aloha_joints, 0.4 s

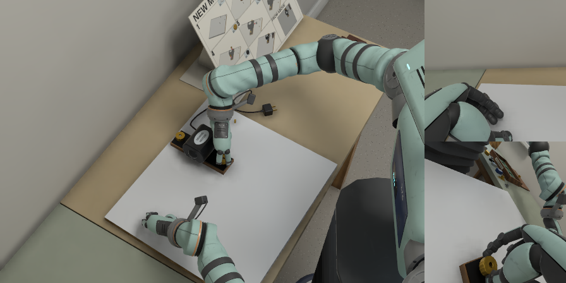R joints 34 53 -29 91 119 -90 -43, 452 -242 50, 1 1 -100, -6 100 1, 3, tips 3 29 105, 24 51 105, 6 37 63. L joints 58 20 -63 71 32 -41 105, 586 -67 33, 6 -62 -78, -100 -8 -2, 20, tips 12 -23 104, 17 -55 105, 3 -56 105. Torso joints 225. Base. Camera 393 618 1336, 6 -58 -82, -99 -10 0
[1.015, 0.346, -1.097, 1.235, 0.551, -0.720, 1.833, 0.24, 0.012, -0.023, 0.104, 0.017, -0.055, 0.105, 0.003, -0.056, 0.105, 0.598, 0.918, -0.511, 1.592, 2.072, -1.566, -0.751, 0.04, 0.003, 0.029, 0.105, 0.024, 0.051, 0.105, 0.006, 0.037, 0.063, 0.225, 0.000, 0.000, 0.000]

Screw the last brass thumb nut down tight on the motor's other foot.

[1.018, 0.331, -1.111, 1.189, 0.565, -0.693, 1.816, 0.36, 0.012, -0.023, 0.104, 0.017, -0.055, 0.105, -0.001, -0.074, 0.111, 0.604, 0.915, -0.513, 1.584, 2.076, -1.570, -0.752, 0.00, 0.017, 0.043, 0.100, 0.016, 0.038, 0.099, 0.006, 0.037, 0.063, 0.224, 0.000, 0.000, 0.000]
